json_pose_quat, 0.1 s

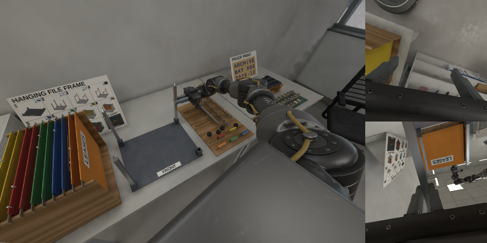R 596 -385 172, 15 99 0, -99 15 0, 13. L 409 442 302, 0 0 -100, 0 100 0, 110. Base. Head -38 47. Camera 113 -49 642, 54 -42 -73, -62 -79 0
{"right": {"position": [0.596, -0.385, 0.172], "rotation": [0.536, -0.462, 0.536, 0.460], "gripper": 0.013}, "left": {"position": [0.409, 0.442, 0.302], "rotation": [0.000, 0.000, -1.000, 0.000], "gripper": 0.110}, "base": [0.000, 0.000, 0.000], "head": [-0.664, 0.820]}

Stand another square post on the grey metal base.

{"right": {"position": [0.596, -0.385, 0.166], "rotation": [0.536, -0.461, 0.536, 0.460], "gripper": 0.000}, "left": {"position": [0.408, 0.442, 0.302]}}
